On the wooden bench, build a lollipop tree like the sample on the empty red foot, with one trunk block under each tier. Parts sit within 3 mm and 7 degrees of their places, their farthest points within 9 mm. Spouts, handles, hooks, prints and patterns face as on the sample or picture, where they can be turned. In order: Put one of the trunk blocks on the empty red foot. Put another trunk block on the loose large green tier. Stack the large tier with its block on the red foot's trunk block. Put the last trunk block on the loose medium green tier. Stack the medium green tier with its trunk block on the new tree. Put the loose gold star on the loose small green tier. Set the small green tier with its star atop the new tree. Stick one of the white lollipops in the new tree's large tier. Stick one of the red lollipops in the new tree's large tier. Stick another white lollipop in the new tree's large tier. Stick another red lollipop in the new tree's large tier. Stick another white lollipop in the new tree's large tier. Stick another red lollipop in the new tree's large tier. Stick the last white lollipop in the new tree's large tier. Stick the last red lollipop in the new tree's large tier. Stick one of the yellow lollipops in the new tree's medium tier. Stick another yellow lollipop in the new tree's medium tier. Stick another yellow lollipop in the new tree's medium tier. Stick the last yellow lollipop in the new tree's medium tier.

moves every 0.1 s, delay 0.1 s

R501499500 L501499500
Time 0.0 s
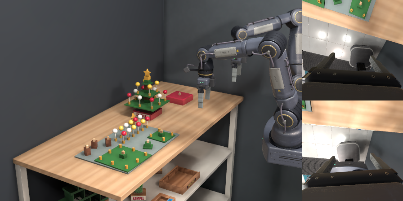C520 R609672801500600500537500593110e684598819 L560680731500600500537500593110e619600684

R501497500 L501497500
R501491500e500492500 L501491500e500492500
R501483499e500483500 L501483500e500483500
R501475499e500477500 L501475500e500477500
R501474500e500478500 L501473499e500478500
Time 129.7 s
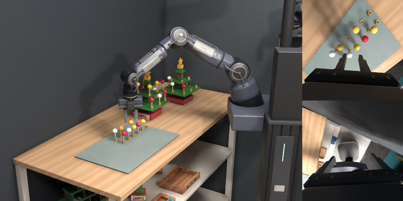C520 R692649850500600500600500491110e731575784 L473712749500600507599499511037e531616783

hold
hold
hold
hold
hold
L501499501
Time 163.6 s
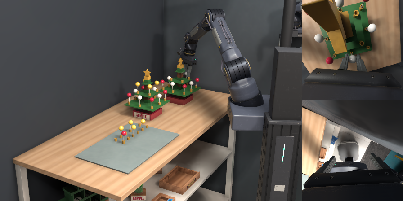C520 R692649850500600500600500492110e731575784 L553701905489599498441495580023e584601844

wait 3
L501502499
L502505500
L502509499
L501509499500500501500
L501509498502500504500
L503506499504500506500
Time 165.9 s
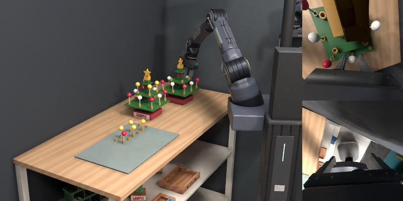C520 R692649850500600500600500492110e731575784 L554707905483599501441489580037e586602845

L502487497
L503475493
L505466487
L508467475
L512476460
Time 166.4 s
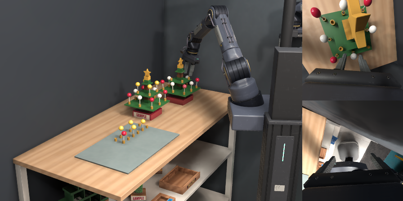C520 R692649850500600500600500491110e731575784 L556696901483599501441489580037e587596840

L514489449
L514499445499500499500
L512504443
L507505443499500499500
L502506442499500499500
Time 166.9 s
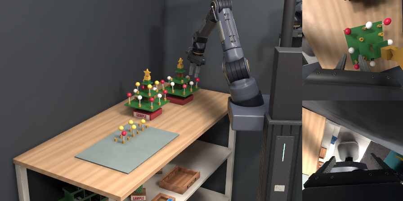C520 R692649850500600500600500492110e731575784 L562693875484599501441490580037e588583822

L497506443
L493507442499500499500
L489506443499500498500
L485506444
L482506445
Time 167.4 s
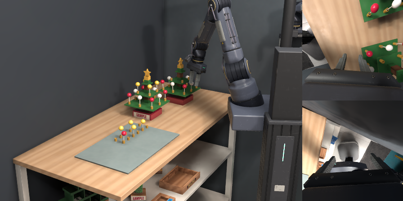C520 R692649850500600500600500492110e731575784 L558697846487599500441492580037e582577803

L479507446499500499500
L476507448
L473507448499500499500
L472507450
L470507451499500499500
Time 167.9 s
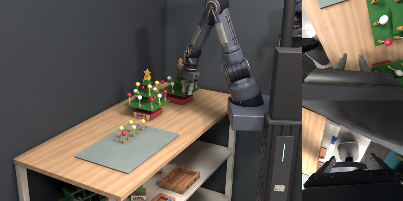C520 R692649850500600500600500491110e731575784 L546701820488599499441494581037e577576788

L469507453
L466507454
L465507454499500500500
L464507455499500499500
L463507456
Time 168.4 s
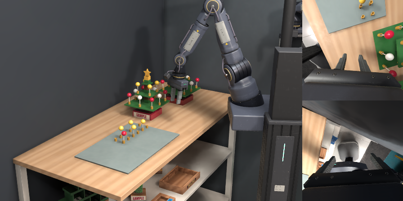C520 R692649850500600500600500491110e731575784 L529704796490599498440495580037e574577793

L462507456500501499500
L462507457499501499500
L461507457
L460507458
L460506459500500499500
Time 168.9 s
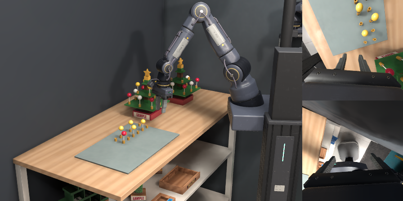C520 R692649850500600500600500492110e731575784 L509708775492600497441498581037e558587799

L460506459
L459506460499500499500
L459506462
L457506462
L458506463500500500500
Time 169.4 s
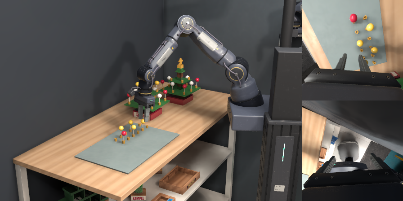C520 R692649850500600500600500492110e731575784 L487712755494600496441499581037e541603795

L459506463
L462505467
L470503474
L479502482
L488501490
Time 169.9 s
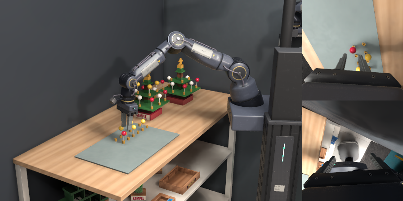C520 R692649850500600500600500492110e731575784 L468715739495600496441500581037e529621784

hold
L500499499
hold
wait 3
L501499500
hold
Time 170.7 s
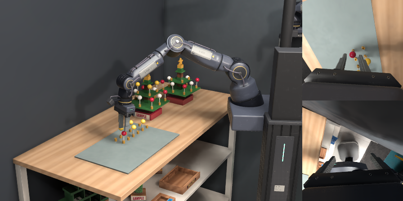C520 R692649850500600500600500492110e731575784 L466715738494600496441500581037e527624781

hold
L501499500
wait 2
L501513500
L501526500
L501525500
L500513500499500500500
hold
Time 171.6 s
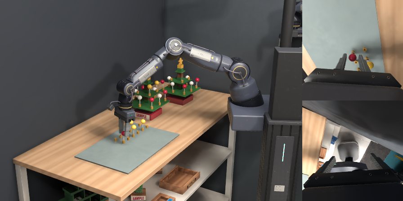C520 R692649850500600500600500491110e731575784 L466723738494600496441500581037e526628781

L501501500
hold
L501499499500500500484
hold
hold
L501499500
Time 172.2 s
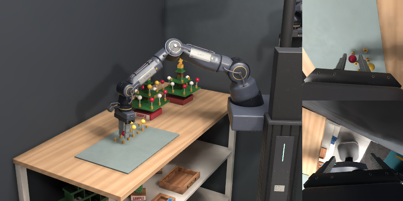C520 R692649850500600500600500491110e731575784 L466724738494600495441500581035e525629781

hold
hold
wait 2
L500493500499500497496
L499486501497500494509
L499480501
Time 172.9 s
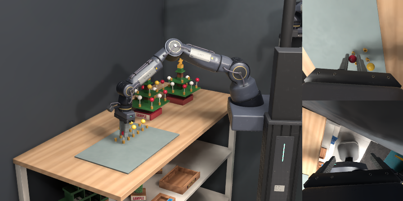C520 R692649850500600500600500492110e731575784 L466724738495600495441501581023e525629781

L500476502499500498500
L499465508
L497456517
L492457532500499500500
L490469544
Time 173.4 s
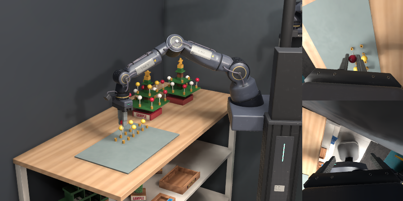C520 R692649850500600500600500491110e731575784 L465708742500600493441506581023e528623784

L488482552500498500500
L488489556500498500500
L489493557
L490494559501499500500
L493494558501498500500
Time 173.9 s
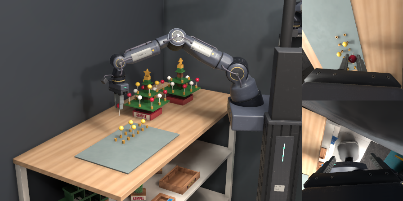C520 R692649850500600500600500492110e731575784 L459699768500600492439506579023e530620796

L495494557500498500500
L497493559500498500500
L499493559
L502493557500498500500
L504494557
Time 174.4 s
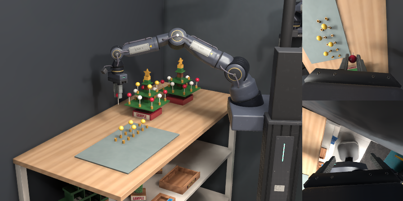C520 R692649850500600500600500491110e731575784 L456696798501600493436506577023e533621808

L507494557501498500500
L510493557e508507525
L514492556501498501500e510503526
L517493557
L520493555500498500500
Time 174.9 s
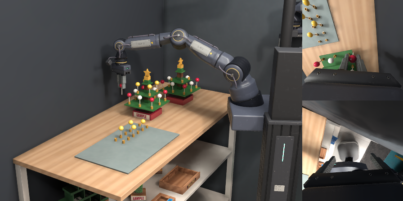C520 R692649850500600500600500492110e731575784 L459693825501600493434506575023e537624820

L522493554
L525493551500498500500
L528492551
L531492549500498500500
L534492549
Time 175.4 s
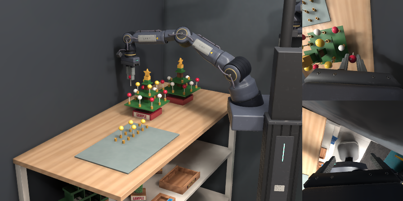C520 R692649850500600500600500492110e731575784 L472690856501600493432506573023e544624831

L536493545501498500500
L539493544
L541493542500498500500
L542493541
L543493538500498499500
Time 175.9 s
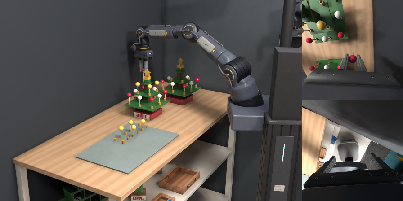C520 R692649850500600500600500491110e731575784 L491687880501600493429506571023e556620841

L546493538
L548493535500498500500
L548494533
L549494532500498500500
L549497531e528500514
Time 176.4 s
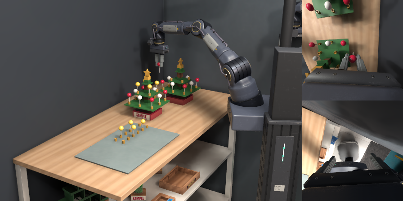C520 R692649850500600500600500492110e731575784 L512684897501600493427506568023e569617848

L547507528501499500500
L543520525501499500500
L532533518
L520540511
L509534504500499500500
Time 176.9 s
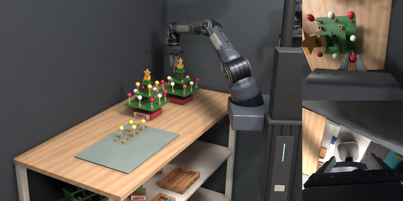C520 R692649850500600500600500492110e731575784 L536690913501600493426506567023e581619854

L503522501
L501510499
hold
hold
hold
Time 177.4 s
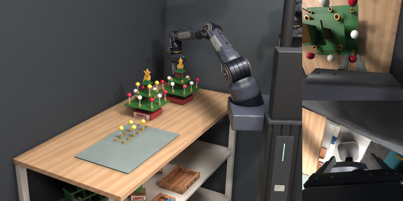C520 R692649850500600500600500492110e731575784 L538702914501600493425506566023e582623857

hold
hold
L500498498
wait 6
L501502499
L502506499501500499500
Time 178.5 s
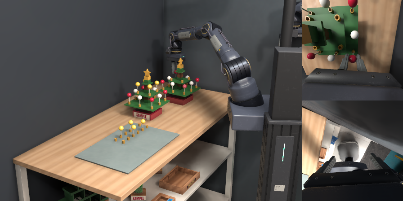C520 R692649850500600500600500492110e731575784 L538701914501600493425506566023e582622857

L502509498
L501509499500500500500
L501508500497500502500
L501506501494500504500
L501504500
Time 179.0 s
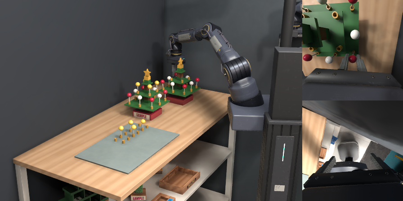C520 R692649850500600500600500492110e731575784 L539705914501600492425506566023e582625858

hold
L500499499
hold
hold
L500499499500500500514
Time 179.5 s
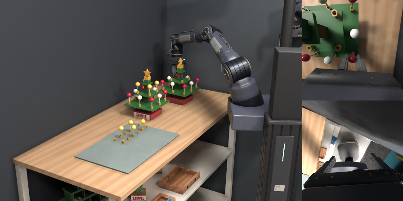C520 R692649850500600500600500492110e731575784 L539707914499599488425507566023e582628859

hold
hold
L501499499
hold
hold
L501497499
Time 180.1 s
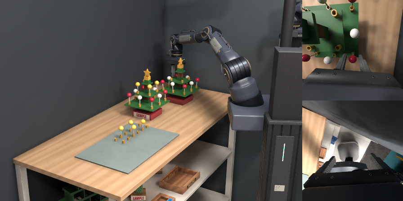C520 R692649850500600500600500491110e731575784 L539707915499599488425507566037e582628859

L500489499
L498480499
L492468494500501501500
L484463486500502500503
L471469476500504500500
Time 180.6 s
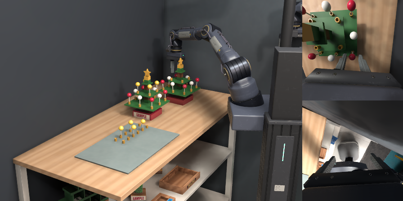C520 R692649850500600500600500491110e731575784 L537700914498599488425507566037e582625858

L461482468500505499500
L455493463499506500500
L453498461499508500500
L454501460500509500500
L455500460500508499500
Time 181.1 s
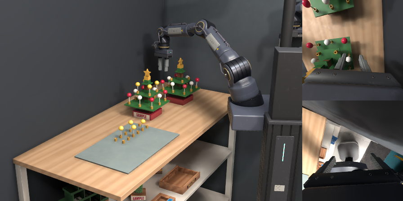C520 R692649850500600500600500492110e731575784 L515691897497599487434508574040e573618851

L457500459499508499500
L456501458499508500500
L458501457500509500500
L459500455500508500500e479502485
L461500453500508500500e479503484
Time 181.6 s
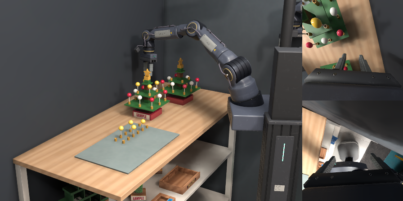C520 R692649850500600500600500491110e731575784 L493692877497599487445509583040e560618843

L463501452500508500500e479503483
L466501450500509499500
L468500448500509500500
L472501447499508500500
L475501446499508500500
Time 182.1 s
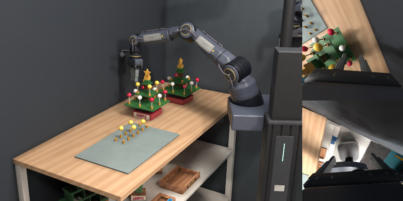C520 R692649850500600500600500492110e731575784 L474693852496599488458509590040e549618833

L480500444500508500500
L485500441500508500500
L492500440500508500500
L498501440499509499500
L505501441499508499500
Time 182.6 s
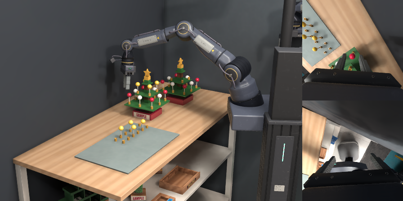C520 R692649850500600500600500492110e731575784 L465694823495599488472510595040e543614822

L512500442499508500500
L519500443500508500500
L525500445500508500500
L531501447499508499500
L534503452499508499500
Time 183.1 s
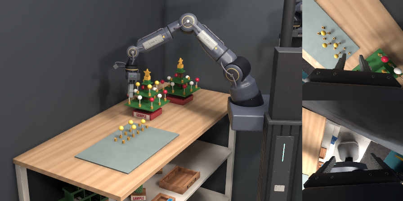C520 R692649850500600500600500491110e731575784 L473695794493599488486511598040e546603810

L534513455499508499500
L531525461500507500500
L522536472500505500500
L514541482500503499500
L507534492
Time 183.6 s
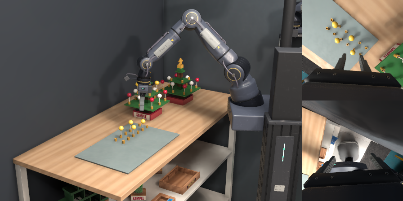C520 R692649850500600500600500491110e731575784 L487707775493599488498512599040e548597802

L504523496
L501510499500500501500
hold
L501499500
hold
hold
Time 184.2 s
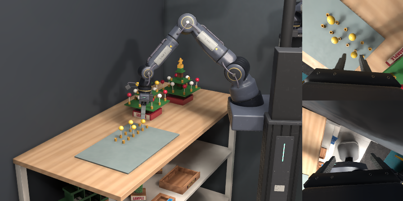C520 R692649850500600500600500491110e731575784 L488715773493599488499512599040e543602802

hold
hold
hold
hold
hold
L501499500
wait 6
L501514499
L501526499
L501524499
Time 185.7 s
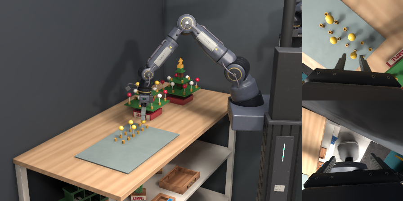C520 R692649850500600500600500491110e731575784 L489719774493599488499512599040e542603802

L501512499500500500500
L501504500
hold
hold
L501499499500500500481
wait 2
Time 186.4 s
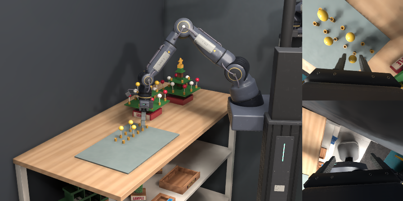C520 R692649850500600500600500491110e731575784 L488724774493599488499512599040e539607802

hold
hold
hold
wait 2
L500492501498500497496
L499486501495500494509e503503515
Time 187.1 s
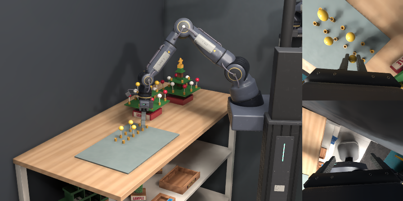C520 R692649850500600500600500492110e731575784 L489724774494599488499512599023e539607802

L499480501e505499514
L501477501e509490506
L505465504500502500500e518478500
L509455510500503500500e526470499
L516452521500506500500
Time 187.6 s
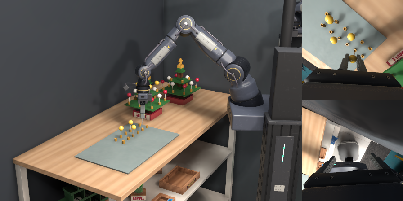C520 R692649850500600500600500492110e731575784 L488714775499599483501517599023e543603806

L522458530500508500500
L527469538500509499500
L529476542500509499500
L529480546500510500500
L527481547500510500500
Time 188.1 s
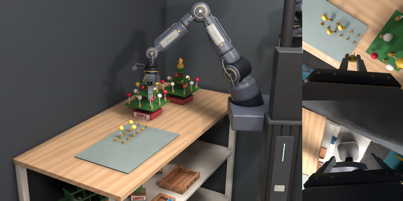C520 R692649850500600500600500491110e731575784 L500695791497599484514517598023e562587805

L524481548500510500500
L523480551500510499500
L522481551500510500500
L521481551500510500500
L520481551500510500500
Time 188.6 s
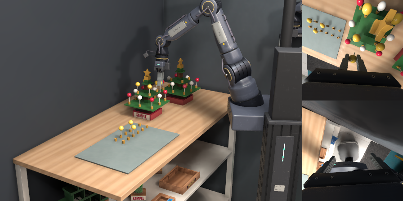C520 R692649850500600500600500492110e731575784 L512685816493598484531517593023e573579800

L519480551500510499500
L518481550501510500500
L518481552501510500500
L518481552500510500500
L518481552500510500500
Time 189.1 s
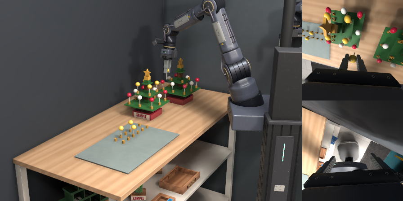C520 R692649850500600500600500492110e731575784 L522675842491599486547517587023e576579803

L517481552500510500500
L517481551501509500500
L517480552501510500500
L516481551500510500500
L516481552500510500500
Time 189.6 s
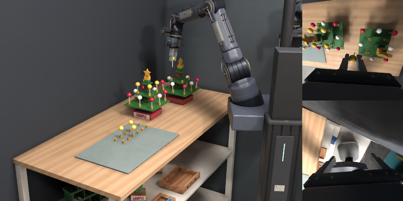C520 R692649850500600500600500491110e731575784 L530666869488599487561517577023e578582815

L515485551500509500500
L514496547501509500500
L512511541501509500500
L509530531501508500500
L506544522500508500500
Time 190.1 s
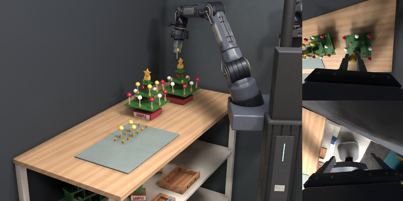C520 R692649850500600500600500492110e731575784 L538662895487599489573517566023e581591832

L504550512500506500500
L503547506501504500500
L501534501501502500500
L501522499
L501509499
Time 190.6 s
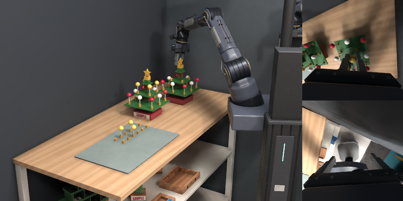C520 R692649850500600500600500492110e731575784 L540685902486599491579517559023e580600841

hold
hold
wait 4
L500499498
hold
hold
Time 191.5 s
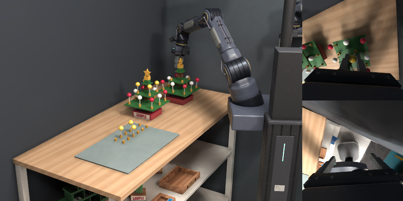C520 R692649850500600500600500492110e731575784 L540687902486599491579517559023e580600841

hold
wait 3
L501502500
L502505500
L502508499
L501509499
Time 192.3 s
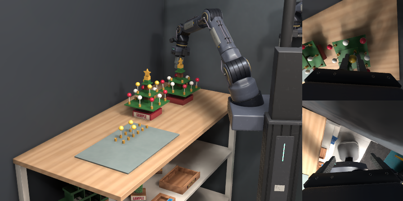C520 R692649850500600500600500492110e731575784 L540689902486599491579517559023e580601842

L501508500498500502500
L501506501495500504500
L502503501
L501501500498500502500
hold
